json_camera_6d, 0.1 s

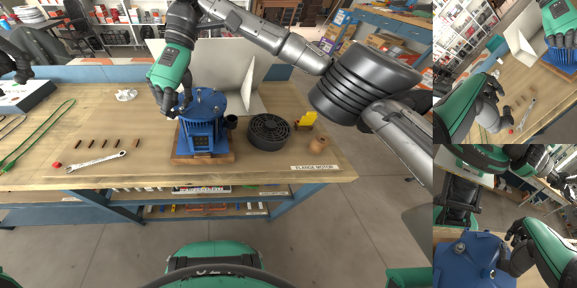R -89 -80 360, -1 63 78, -46 69 -56, 10, tips 18 29 106, 18 64 108, 6 43 75, -10 40 66, -21 39 60. L -338 -88 241, 0 62 78, -15 77 -62, 11, tips 17 -28 107, 18 -66 108, 6 -43 74, -10 -40 66, -22 -39 59. Base. Head -2 43. Camera 410, 0 -63 -78
{"right": {"position": [-0.089, -0.080, 0.360], "rotation": [0.886, 0.368, -0.281, -0.463, 0.688, -0.559], "gripper": 0.010, "thumb": [0.018, 0.029, 0.106], "index": [0.018, 0.064, 0.108], "middle": [0.006, 0.043, 0.075], "ring": [-0.010, 0.040, 0.066], "little": [-0.021, 0.039, 0.060]}, "left": {"position": [-0.338, -0.088, 0.241], "rotation": [0.989, 0.116, -0.091, -0.148, 0.772, -0.618], "gripper": 0.011, "thumb": [0.017, -0.028, 0.107], "index": [0.018, -0.066, 0.108], "middle": [0.006, -0.043, 0.074], "ring": [-0.010, -0.040, 0.066], "little": [-0.022, -0.039, 0.059]}, "base": [0.000, 0.000, 0.000], "head": [-0.034, 0.749]}

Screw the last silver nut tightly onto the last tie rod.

{"right": {"position": [-0.089, -0.080, 0.361], "rotation": [0.894, 0.356, -0.271, -0.447, 0.694, -0.564], "gripper": 0.004, "thumb": [0.018, 0.034, 0.106], "index": [0.018, 0.058, 0.108], "middle": [0.006, 0.044, 0.075], "ring": [-0.010, 0.040, 0.065], "little": [-0.021, 0.039, 0.060]}, "left": {"position": [-0.338, -0.088, 0.242], "rotation": [0.989, 0.116, -0.091, -0.148, 0.772, -0.618], "gripper": 0.011, "thumb": [0.017, -0.028, 0.107], "index": [0.018, -0.065, 0.108], "middle": [0.006, -0.043, 0.074], "ring": [-0.010, -0.040, 0.066], "little": [-0.021, -0.039, 0.059]}, "base": [0.000, 0.000, 0.000], "head": [-0.033, 0.749]}
